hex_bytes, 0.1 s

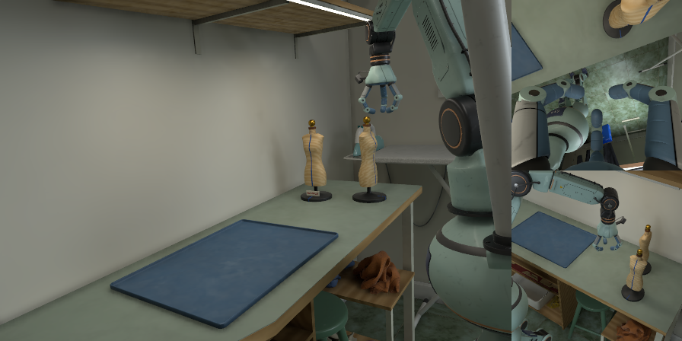R 399 92 1283, 0 100 -1, 100 0 7, 39, tips 0 -28 133, 24 14 132, -24 14 132. Base. Camera 419, -2 19 98, 100 9 0

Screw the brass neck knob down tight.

done
